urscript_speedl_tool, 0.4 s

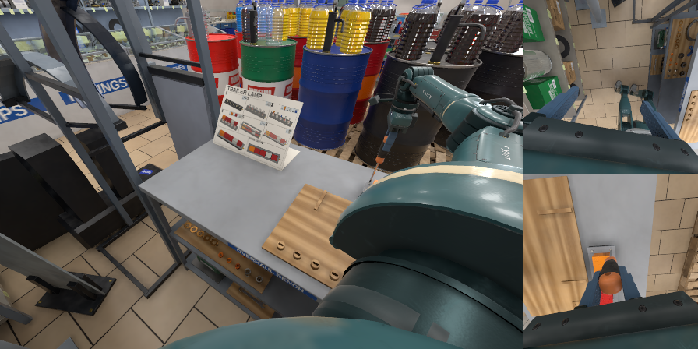R 425 373 598, 1 100 0, 40 0 92, 31. L -515 120 -33, 1 100 1, 77 -1 64, 110. Base. Head -40 40. Camera 583, 0 65 76, 100 0 0

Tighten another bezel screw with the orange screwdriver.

speedl(in_tool([-0.001, 0.000, 0.008, 0.00, 0.00, -1.49]), a=5) # right
rq_move(205) # right
speedl(in_tool([0.000, 0.000, 0.000, 0.00, 0.00, 0.00]), a=5) # left
rq_move(0) # left
set_base([0.000, 0.000, 0.000])
set_head([0.00, 0.00])
